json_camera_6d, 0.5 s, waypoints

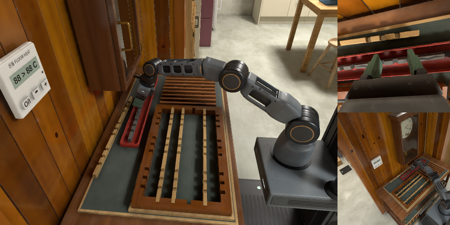R -142 -60 1162, -41 70 58, 10 -60 79, 62. Camera 1488, -3 -80 -61
{"arm": {"position": [-0.142, -0.060, 1.162], "rotation": [-0.907, -0.381, -0.177, 0.098, -0.601, 0.794], "gripper": 0.062}}

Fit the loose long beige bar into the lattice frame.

{"arm": {"position": [-0.207, 0.034, 1.029], "rotation": [-0.802, -0.538, -0.261, 0.147, -0.601, 0.786], "gripper": 0.062}}
